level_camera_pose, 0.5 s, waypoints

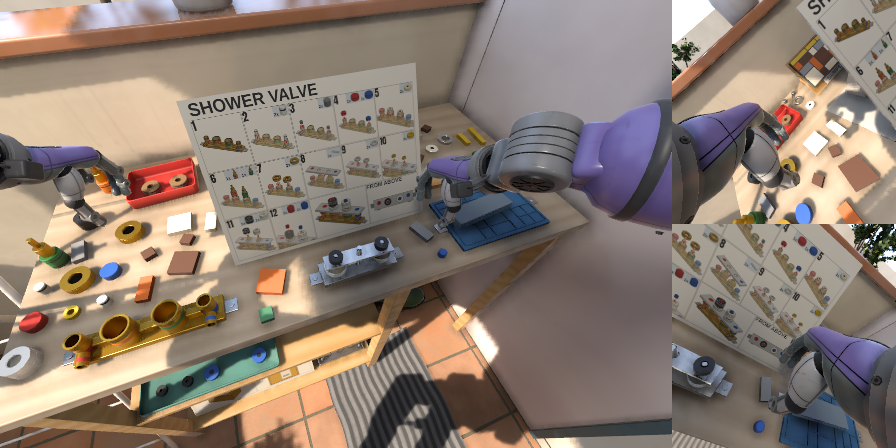R 181 389 346, 0 100 -1, -26 0 97, 56, tips 14 12 124, 24 82 125, 6 83 125, -10 40 66. L -378 345 317, 0 100 0, 1 0 -100, 52, tips 15 -13 124, 23 -80 125, 6 -80 126, -10 -40 66. Base. Head 0 52. Camera 487, 0 78 62, 100 0 0
R545597337500600499474500597056t500500500i500500500m500500500r500500500 L405586329500600500501500400052t500500500i500500500m500500500r500500500 B500500500 E500500

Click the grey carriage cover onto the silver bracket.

R576601351500600500459500591055i500499500m500499500 Lm500501500
